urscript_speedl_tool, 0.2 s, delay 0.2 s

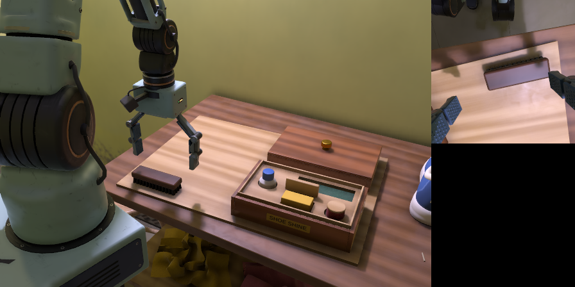R -112 506 798, 1 100 -1, -90 1 43, 133. Base. Camera 592, 0 50 86, 100 0 0

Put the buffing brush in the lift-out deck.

speedl(in_tool([0.002, 0.021, 0.017, 0.00, 0.00, 0.00]), a=5)
rq_move(9)
set_base([0.000, 0.000, 0.00])
